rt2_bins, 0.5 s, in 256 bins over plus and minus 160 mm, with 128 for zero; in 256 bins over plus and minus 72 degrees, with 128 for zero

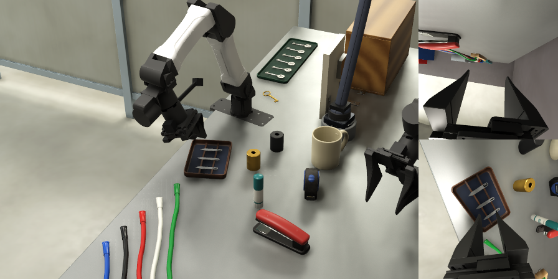R 333 -251 89, -22 33 -92, -19 91 37, 31. L 352 295 120, 89 -8 -44, 12 99 7, 75. Camera 1545 735 1162, -65 -51 -57, -60 80 -4

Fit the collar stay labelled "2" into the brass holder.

0 143 158 118 112 117 219 160 128 128 128 128 128 128 0
